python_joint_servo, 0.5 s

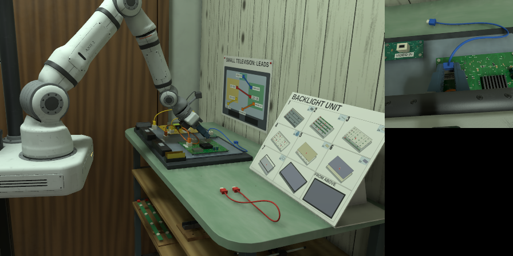R joints -32 37 119 -141 22 -23, 597 273 61, 68 14 -72, 21 -98 1, 17. Torso joints 524. Base. Camera 330 -1092 426, 15 96 -24, 99 -15 2
arm.servo_j([-0.559, 0.637, 2.078, -2.453, 0.390, -0.400])
arm.gripper.move(0.017)
torso.move(0.524)
base.move(0.000, 0.000, 0.000)

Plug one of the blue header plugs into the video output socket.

arm.servo_j([-0.559, 0.637, 2.080, -2.454, 0.391, -0.399])
arm.gripper.move(0.028)
